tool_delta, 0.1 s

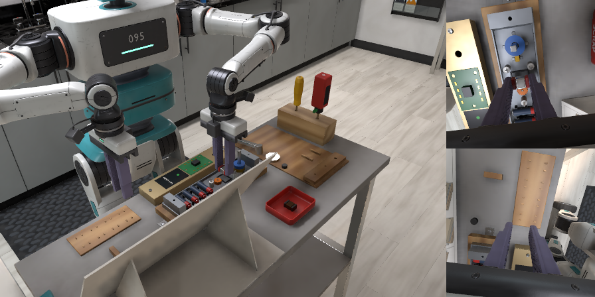R -256 588 713, 0 100 0, -71 0 71, 30. L -10 632 852, 0 100 0, 70 0 -71, 29. Base. Camera 696, -1 55 83, 100 2 0

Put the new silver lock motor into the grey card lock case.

R500500500500500500500 L500500514500500500471
